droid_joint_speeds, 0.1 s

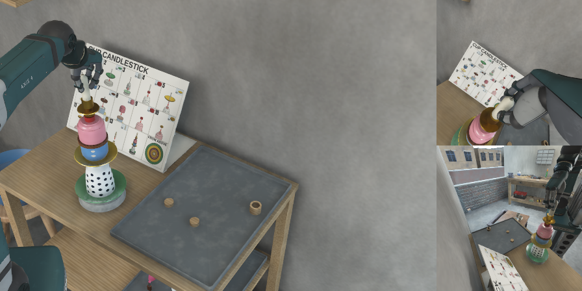R joints -70 -4 96 49 19, 205 473 398, -16 13 -98, 58 82 2, 13, tips 15 30 124, 24 59 125, 6 56 125. Torso joints 501. Base. Camera 422 -650 1121, 8 76 -64, 100 -9 3

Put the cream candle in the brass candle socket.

[0.00, 0.00, 0.00, 0.00, 0.00, 1.00, 0.000, -0.025, 0.007, 0.000, 0.000, 0.000, 0.000, 0.000, 0.000, 0.000, 0.000, 0.000, 0.00]
